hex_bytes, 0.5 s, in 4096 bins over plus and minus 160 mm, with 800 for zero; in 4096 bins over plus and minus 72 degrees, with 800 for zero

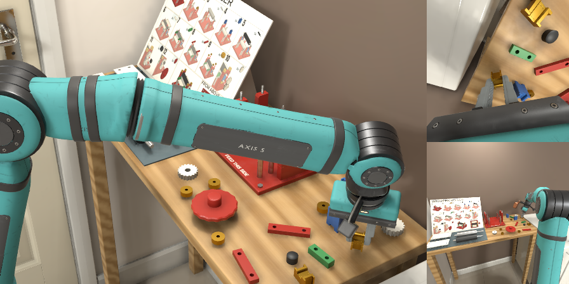R 261 798 853, 7 97 23, -96 0 29, 21. Base. Camera 837, 0 57 82, 100 0 0

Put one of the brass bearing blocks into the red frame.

5BBAA93DC8788029F2E8B800800800
